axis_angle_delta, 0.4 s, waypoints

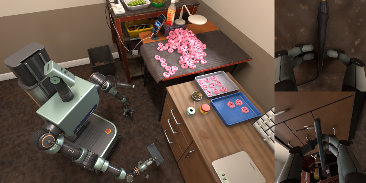R 616 81 322, 47 88 -5, -26 8 -96, 6, tips 0 -12 145, 12 11 146, -12 12 146. L 144 468 -1, 12 -6 -99, -46 -89 -1, 31, tips 0 25 129, 12 -24 131, -12 -23 129. Camera 671 -288 1605, -30 54 -79, 88 47 -1

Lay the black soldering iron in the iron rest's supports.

right position: 0.0 0.0 0.1; rotation: 0.97 0.26 0.01 0.1; gripper: 0.0; thumb: 0.0 2.0 -1.0; index: 0.0 -1.7 -0.8; middle: 0.0 -2.1 -1.0
left position: -0.1 -0.2 -0.1; rotation: -0.96 -0.08 0.28 0.5; gripper: 2.0; thumb: 0.0 -0.5 0.1; index: 0.0 0.8 0.0; middle: 0.0 0.4 0.2
